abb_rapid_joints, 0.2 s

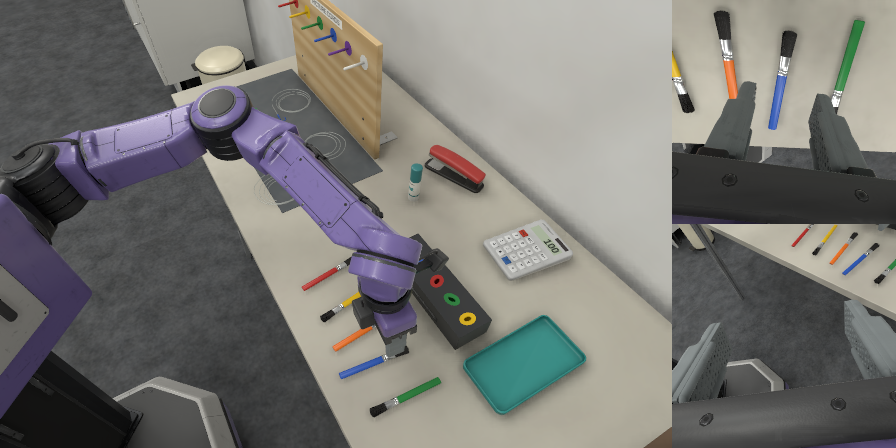R joints 121 68 67 116 139 63 -80, 432 -101 257, -6 87 -48, 100 4 -5, 94. L joints 101 38 76 75 66 101 43, 610 239 99, 4 3 -100, 62 -78 0, 46. Torso joints 675. Camera 657 -79 752, -22 60 -77, 96 29 -5
T_ROB_R: MoveAbsJ [120.8,67.6,66.9,116.1,138.8,63.5,-80.0], vmax, fine, tool0;
T_ROB_R: g_MoveTo 94.0;
T_ROB_L: MoveAbsJ [101.2,38.1,75.5,75.2,66.2,101.2,42.7], vmax, fine, tool0;
T_ROB_L: g_MoveTo 45.5;
Set_torso [675.1];

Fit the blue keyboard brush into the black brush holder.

T_ROB_L: MoveAbsJ [100.7,37.9,75.6,74.2,66.9,101.4,41.9], vmax, fine, tool0;
